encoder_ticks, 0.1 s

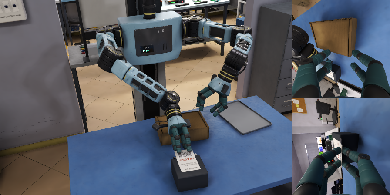R joints 92 7 -124 66 24 -51 -69, 730 -58 802, 92 -6 -39, -39 2 -92, 0, tips 19 -6 131, 19 7 131, -19 7 131, -19 -6 131. L joints 89 35 -87 74 111 -71 -62, 583 95 857, 6 -51 -86, 13 86 -50, 50, tips 19 33 131, 19 -33 132, -19 -33 131, -19 33 131. Torso joints 551. Base. Camera 1437 -310 1461, -85 16 -50, 22 97 -7
3099,2127,633,2803,2324,1462,1257,0,19,-6,131,19,7,131,-19,7,131,-19,-6,131,3060,2451,1063,2886,3308,1242,1344,50,19,33,131,19,-33,132,-19,-33,131,-19,33,131,551,0,0,2048

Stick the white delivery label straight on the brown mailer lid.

3098,2127,633,2803,2325,1462,1257,0,19,5,126,19,-7,124,-19,-6,124,-19,7,124,3061,2451,1063,2887,3308,1242,1344,50,19,33,131,19,-33,132,-19,-33,131,-19,33,131,550,0,0,2048
